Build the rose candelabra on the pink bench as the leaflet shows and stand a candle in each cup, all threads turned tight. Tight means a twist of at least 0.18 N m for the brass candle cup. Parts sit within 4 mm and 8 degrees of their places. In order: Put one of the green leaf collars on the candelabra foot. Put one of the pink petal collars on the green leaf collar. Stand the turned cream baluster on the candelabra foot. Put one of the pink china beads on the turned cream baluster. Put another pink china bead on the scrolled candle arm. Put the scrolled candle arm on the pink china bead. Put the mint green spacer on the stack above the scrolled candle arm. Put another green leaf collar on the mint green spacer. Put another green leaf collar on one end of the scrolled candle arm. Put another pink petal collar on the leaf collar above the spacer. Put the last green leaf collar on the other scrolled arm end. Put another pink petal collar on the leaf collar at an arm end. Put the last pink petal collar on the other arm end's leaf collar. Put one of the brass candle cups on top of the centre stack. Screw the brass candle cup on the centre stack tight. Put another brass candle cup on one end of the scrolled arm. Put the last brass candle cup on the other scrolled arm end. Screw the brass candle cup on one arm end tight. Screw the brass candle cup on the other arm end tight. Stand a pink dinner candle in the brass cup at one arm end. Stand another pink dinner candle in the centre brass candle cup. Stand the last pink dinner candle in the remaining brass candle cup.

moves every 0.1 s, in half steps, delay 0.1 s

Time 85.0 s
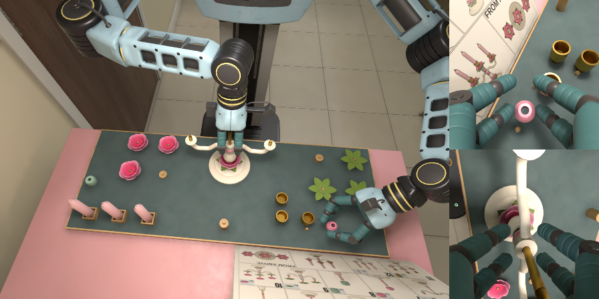C562 R503640332499598483494483402026t519479631i519521631m481521632r481479632e432587369 L558654288431570482475500597016t519517630i519484630m481482631r481520631e618603371

R498432503 L420430586500546500500
R496428502 L417430586500546500500
R492430504t500495500i500505500m500505500r500495500 L417430586502548501500
R475436515501504498500t500493500i500507500m500507500r500493500 L417430586502548501500e481480478
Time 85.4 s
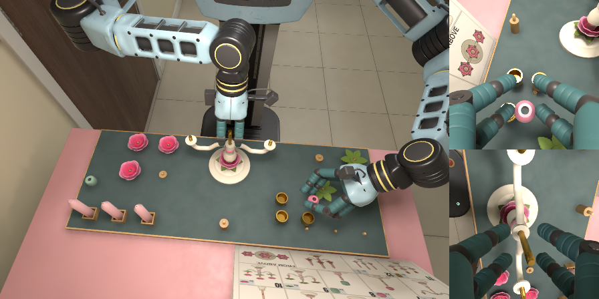C562 R503629332499598482494482402027t519479631i519521631m481521632r481479632e432582369 L545643302428570499500501600016t519517630i519484630m481482631r481520631e618600371

R455444527502506494500 L417430586502548501500e476478474
R420460535504512491500 L416428588502548501500
R394480534505516486500 L415428589500548500500
R377510517506518485500 L415430589500548500500
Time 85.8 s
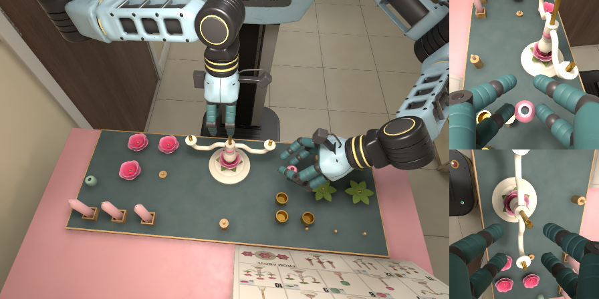C562 R492620337503599483488484402040t519472631i519528631m481528632r481472632e421580375 L530630318431570521530501596016t519517630i519484630m481482631r481520631e615596367

R372536495507518483500 L414430587500548500500
R373554476506516485500 L414432587502548501500
R376560469506516485500 L413438581503546499500
R377562467503516485500 L406458564503538499500
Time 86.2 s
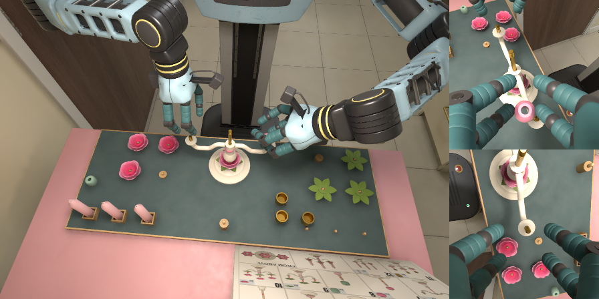C562 R474626335511598486479488403040t519472631i519528631m481528632r481472632e406585388 L517620331438570536551501586016t519517630i519484630m481482631r481520631e606594361

R376562469503518485500 L403478543500526500500e414484463
R376562469502518487500 L418498521500516500500
R377562467502518487500 L439506507
R380560466500516486500 L467506502
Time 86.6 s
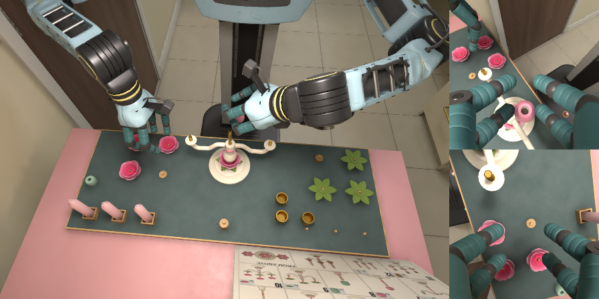C562 R454637329518597487468493405040t519472631i519528631m481528632r481472632e398589400 L502617338445570546564500577016t519517630i519484630m481482631r481520631e593592356

R382560468500516486500
R382560468499516484500
R381560469497518486500 L503500502
R383558469497518486500
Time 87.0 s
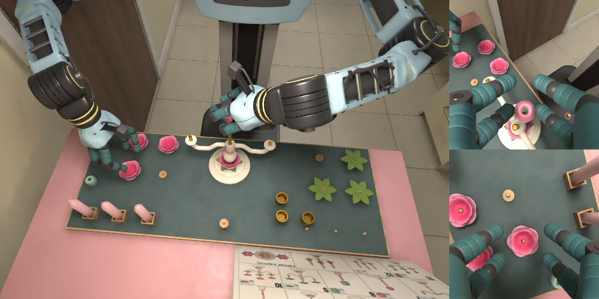C562 R431648323527595485458497409040t519472631i519528631m481528632r481472632e396591405 L499617338445570546564500577016t519517630i519484630m481482631r481520631e592592356

R391554472499516487500
R412544476498512489500
R436532483497510493500
R465518491
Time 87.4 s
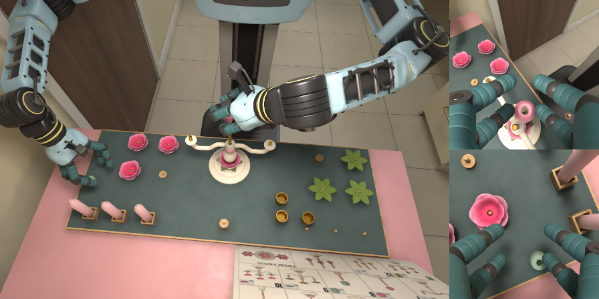C562 R416656319532593483452500413040t519472631i519528631m481528632r481472632e397594404 L499618338445570546564500577016t519517630i519484630m481482631r481520631e592592356

hold
hold
hold
hold
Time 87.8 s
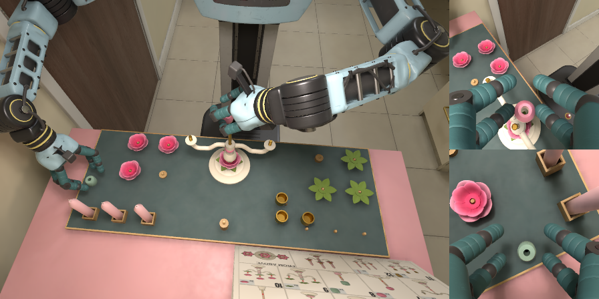C562 R413658317532593481450500414040t519472631i519528631m481528632r481472632e397594404 L499618338445570546564500577016t519517630i519484630m481482631r481520631e592592356

hold
R504498501
R507498500 L506500502
hold
hold
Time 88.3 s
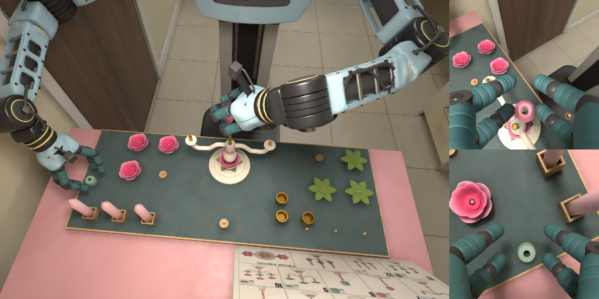C562 R413658317532593481450500414040t519472631i519528631m481528632r481472632e397595404 L500618338445570546564500577016t519517630i519484630m481482631r481520631e592592356

hold
hold
R501510498 L504500491t500499500i500502500m500503499r500497499
R499522497 L506500480t500498500m500504499r500496499
R499530497 L508502474i500503500m500505499r500495499
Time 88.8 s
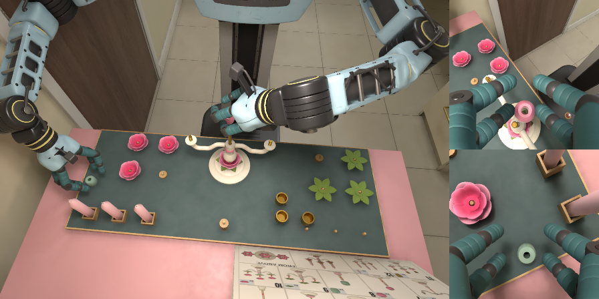C562 R413659317532593481450500413040t519472631i519528631m481528632r481472632e398595403 L500618336445570546564500577014t519516630i519486630m481482631r481520631e592592356

R498530499 L507502476501500503500
R502526501500500500500 L506506485
R502524501t500506500i500493500m500494500r500506500 L503510495t500502501i500496501m500501500r500497500
R503516502t500511500i500489500 L503516499
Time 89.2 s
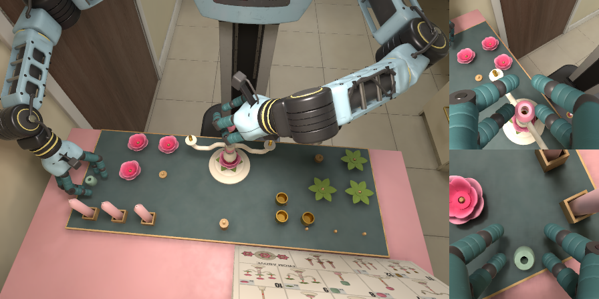C562 R413665316533593481450500413035t519474631i519526631m481526632r481474632e399597402 L501619333445569546564500577013t519515630i519486630m481482631r481519631e590593356

Rt500505500i500494500m500494500r500506500 L503516502m500501500
Rt500506500i500494500m500493500r500506500 L503512502r500496500
Rt500502499i500496499m500495499r500505499 Lr500496500
Rt500505499i500493498m500493498r500507498
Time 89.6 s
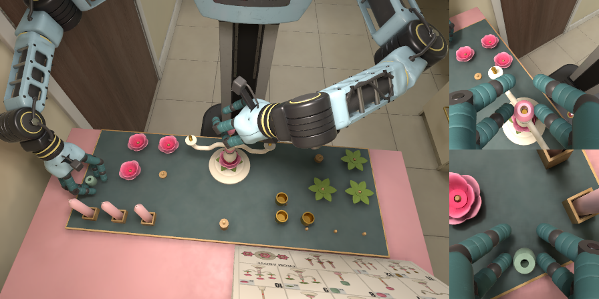C562 R413666316533593481450500413022t519481631i519519631m481520632r481480632e399597402 L501621333445569546564500577017t519517631i519483631m481481632r481519632e590594356

Rt500502499i500497499m500496499r500504499 Lm500503499r500496499
Rt500503499i500495498m500493498r500507498 Lr500495499
Lm500504499
Rt500499501i500502501m500499500r500502500
Lm500505499
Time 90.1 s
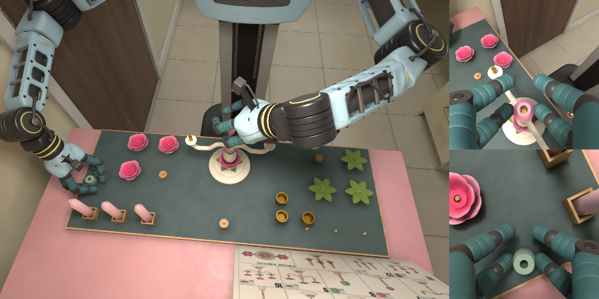C562 R413666316533593481450500413013t519484630i519514629m481518631r481481631e399597402 L501621333445569546564500577017t519517631i519483631m481481632r481518632e590594356

R502492501 Lr500495498
R502486501
R501476503m500498500r500503500 Lm500505499
R502470504 Lm500506498r500494498
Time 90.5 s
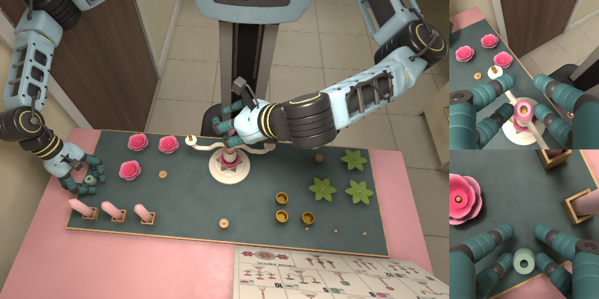C562 R413664316533593481450500414018t519483631i519517631m481519631r481481632e399597402 L501621333445569546564500577017t519517631i519483631m481481632r481518632e590594356

R502466504m500497499
R503468502r500504499 Lr500494498
R502476501 Lm500506498
Rm500496499
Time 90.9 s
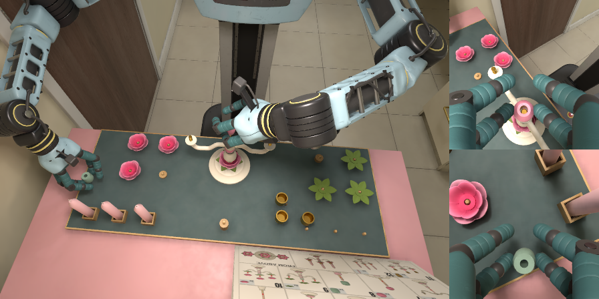C562 R413659316532593481450500414018t519482631i519517631m481519631r481481632e398595403 L501621333445569546564500577017t519517631i519483631m481482632r481518631e590594356

Lm500507498
Rr500504498
Lr500493497
hold
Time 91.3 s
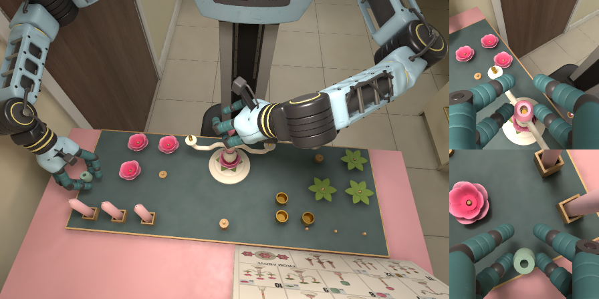C562 R413659316533593481450500413018t519482631i519517631m481519631r481482631e398595403 L501621333445569546564500577017t519517631i519483631m481482632r481518631e590594356

Rm500495499r500505498 Lm500508497
hold
Lr500493498
hold
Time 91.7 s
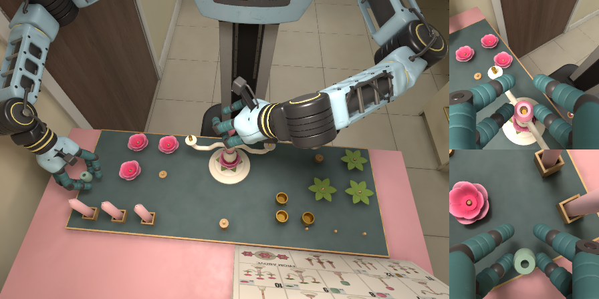C562 R413659316533593481450500413018t519482631i519517631m481519632r481482631e398595403 L501621333445569546564500577017t519517631i519483631m481482631r481518631e590594356

Rm500494498 L502508501m500508497
Rr500505499 L502528501
L501548503
Rm500494498 L502562504m500509497r500492498
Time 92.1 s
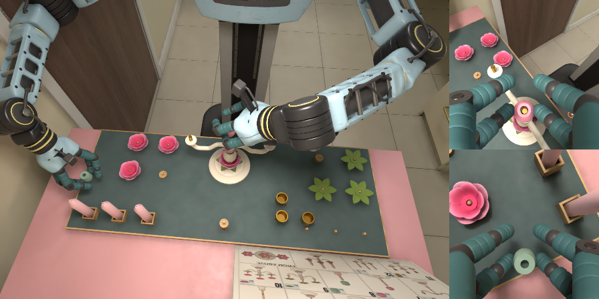C562 R413659316533593481450500413018t519482631i519517631m481518631r481482631e398595403 L501625333445569546564500577017t519517631i519483631m481482631r481518631e590595356

Rm500494498 L502562504
L503548502
R512492503500502500500m500494498 L502530501t500512500i500489500m500496499r500504499
R532480507500508500500r500506498 Lt500513500i500487500m500492499r500508499
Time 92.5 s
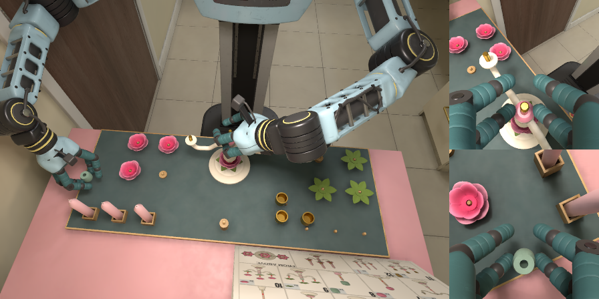C562 R413659316533593481450500414018t519482631i519517631m481518631r481481631e398595403 L501634333445569547564500577021t519519631i519482631m481483631r481518631e590599357

R557466512500518500500 Lm500490499r500510499
R585450517500528500500m500494498r500507498 Lm500490500r500509500
R607438520500534500500e488472518 Lm500493501r500506501
R621430522500538500500e493474507 Lr500504501
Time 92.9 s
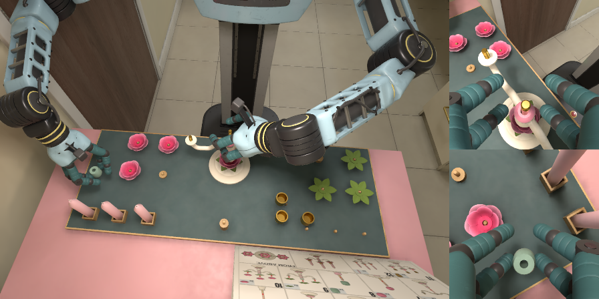C562 R425652318529593477439500421018t519482631i519517631m481518631r481482631e396592407 L501634333445569546564500577043t519529631i519471631m481473630r481527630e590600357

R625428522500538500500 L503500502
R627428524500540500500r500507498
R627428524500540500500m500493498 L509496497
R625428522501540498500r500508498 L522490486
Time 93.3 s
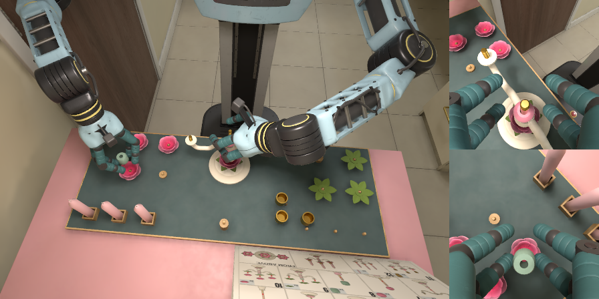C562 R448639322522593470420499439018t519482631i519517631m481518631r481482631e396589405 L501634332445569546564500577043t519530631i519470631m481471631r481529631e590600357

R625426522501540498500 L538482473
R625428522501540498500 L552474463e509476494
R627428524500540500500 L565466457496500495500t500506500i500494500m500494500r500506500
R627428524500540500500r500508498 L579454459489498488500
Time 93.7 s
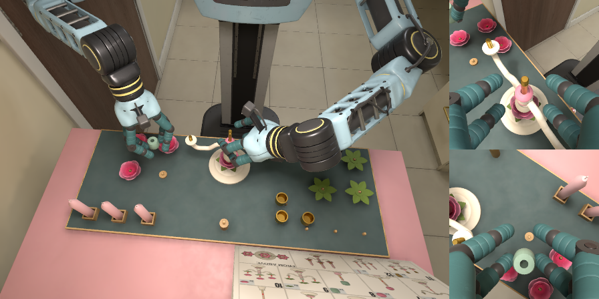C562 R466628325515593467410499457018t519483631i519517631m481518631r481482631e401588395 L508631327445569546564500577045t519530631i519470631m481470631r481530631e592597357

R627430524500540500500 L591462466483496479500m500494500
R630438523500542500500 L599490476476496471500
R631454524500542500500 L603526481473496465500
R631474524500542500500e609472415 L603556481472496464500
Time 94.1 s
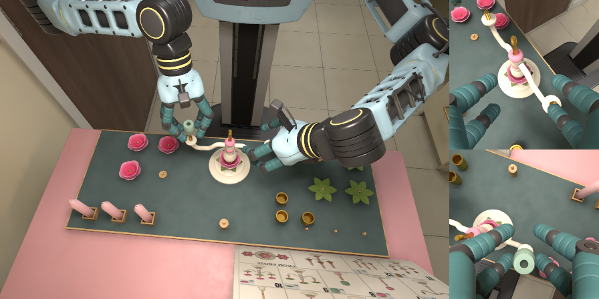C562 R490617329506593464402499482019t519483631i519517631m481518631r481482632e415584379 L526630321457583534562500578054t519535631i519465631m481465631r481535631e600591358

R618494522500538500500e605480431 L603572481473496462500
R594506518500530500500r500509497 L602580482473496462500
R561512513498520499500m500492498 L601580484473496462500
R530508509 L601580484471494461500e544498525
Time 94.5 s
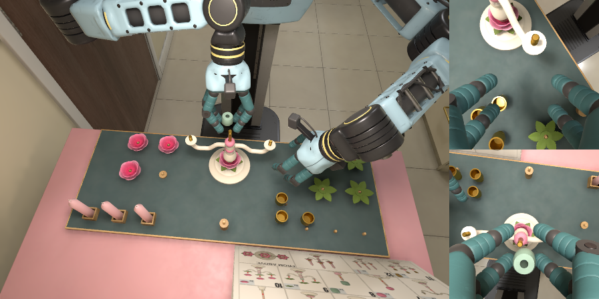C562 R504618331499593464400499498019t519483631i519517631m481518631r481482631e431581369 L542642317472594521560500580055t519535631i519465631m481465631r481535631e609591362

R511504505 L596578483473494462500e537498523
L593576484474496463500
L582566486478496468500
Rr500509497 L566552489482498473500
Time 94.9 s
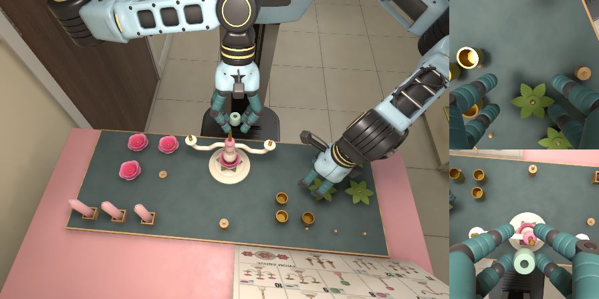C562 R505618331499593463400499500019t519483631i519517631m481518631r481482631e433581369 L558655314492599506558500581055t519535631i519465631m481465631r481535631e615592366

L543536493486498481500
hold
Rm500491497
L501500503
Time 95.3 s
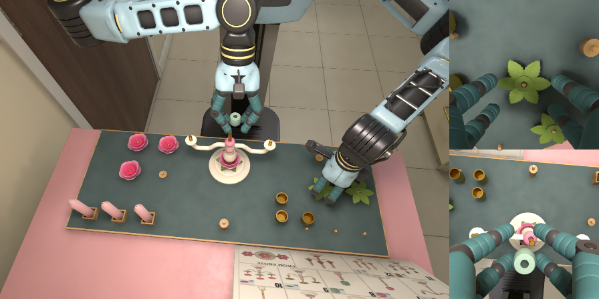C562 R505618331500593463400499500019t519483631i519517631m481518631r481482631e432581369 L564660313500600500557500582055t519535631i519465631m481465631r481535631e616592367

hold
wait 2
Rr500509496
R496500502 L496498502
R495500504
